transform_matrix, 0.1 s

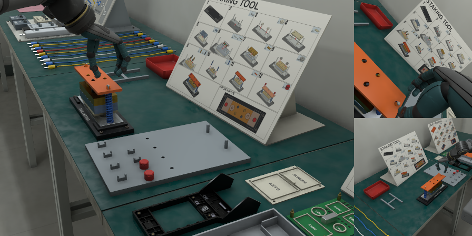R 437 -34 143, 0 -1 -100, 100 0 0, 32, tips 13 17 104, 18 61 105, 4 60 105. Base. Camera 176 -869 434, 42 81 -42, 89 -46 1
matrix: -0.005 1.000 -0.001 0.437 1.000 0.005 -0.015 -0.034 -0.015 -0.002 -1.000 0.143; gripper: 0.032; thumb: 0.013 0.017 0.104; index: 0.018 0.061 0.105; middle: 0.004 0.060 0.105
base: 0.000 0.000 0.000

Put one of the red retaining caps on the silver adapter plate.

matrix: 0.004 1.000 0.001 0.435 1.000 -0.004 -0.006 -0.095 -0.006 0.001 -1.000 0.124; gripper: 0.026; thumb: 0.013 0.021 0.104; index: 0.018 0.058 0.105; middle: 0.004 0.059 0.105
